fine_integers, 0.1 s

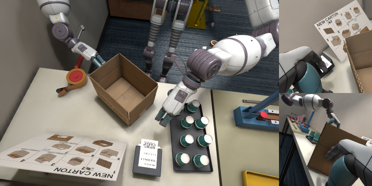R 602 -251 77, 3 45 -89, 43 80 42, 110, tips 22 -7 153, 30 123 155, 6 124 154. L 780 145 176, 2 -16 -99, -99 13 -4, 55, tips 22 -20 153, 30 -96 154, 6 -96 155. Base. Camera 1032 104 784, -44 -12 -89, -33 95 3
60197,-25091,7732,-6703,-29114,-7051,11011,2155,-722,15316,3003,12299,15474,590,12359,15427,77989,14520,17590,20115,-22896,1999,5496,2158,-2039,15284,2996,-9569,15448,621,-9582,15455,0,0,0

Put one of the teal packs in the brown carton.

60188,-25052,7749,-6705,-29125,-7030,11054,2160,-770,15295,2985,12378,15448,572,12397,15473,73141,18733,18010,20005,-23711,1590,5492,2118,-2018,15290,3004,-9523,15462,621,-9580,15460,9,-2,0
